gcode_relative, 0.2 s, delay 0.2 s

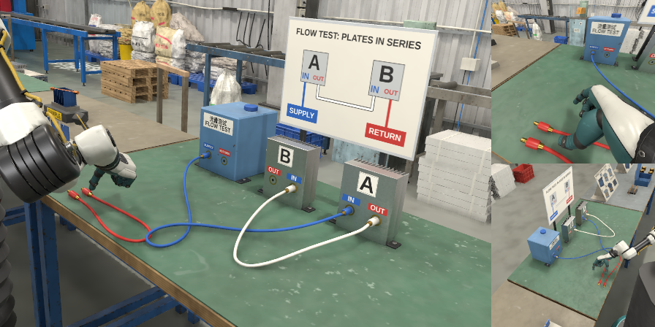R 319 -298 873, 29 48 -83, 86 -52 0, 49, tips 15 3 124, 15 91 125, 7 43 75, -10 41 66, -21 39 60. Base. Camera -757 -823 1347, 93 15 -33, 18 -98 7

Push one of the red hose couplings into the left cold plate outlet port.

G91 G1 X9.7 Y16.3 Z-13.0 A-2.1 B1.3 C-0.7 S49.3
